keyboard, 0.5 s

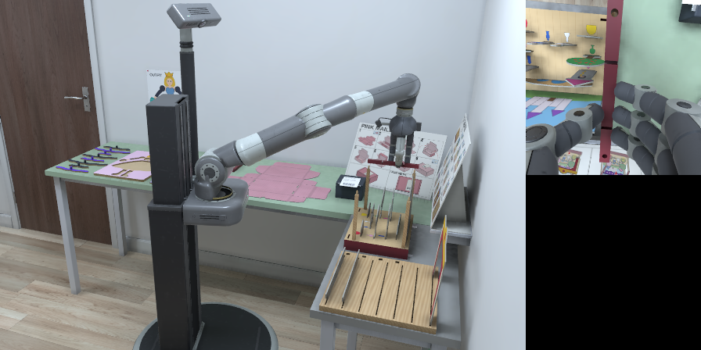R 525 597 1788, -1 100 0, 31 1 95, 8, tips 0 -23 175, 30 9 178, 0 8 177, -30 8 177. Base. Camera 858, 0 35 94, 100 0 0

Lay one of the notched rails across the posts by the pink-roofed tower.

> a6 f6 s2 l2 x8
